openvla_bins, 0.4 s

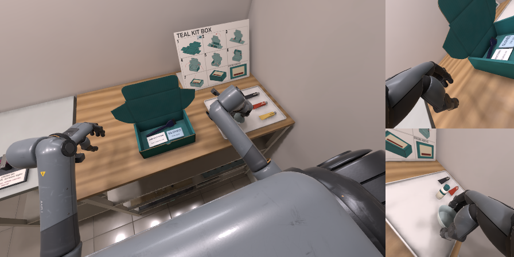R 205 -58 733, -1 55 84, 81 -48 32, 45, tips 17 15 124, 26 78 124, 6 76 125, -13 41 60. L -369 48 607, 0 42 91, -8 91 -42, 40, tips 17 -19 123, 26 -75 125, 6 -75 124, -15 -75 121. Base. Camera 1497, 0 -55 -84

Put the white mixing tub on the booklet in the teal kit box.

123 118 110 128 100 85 81 128 128 128 128 128 128 128 128 128 128 128 128 128 128 128 128 128 128 106 128 128 128 128 128 128 128 128 128 128 128 128 128 128 128
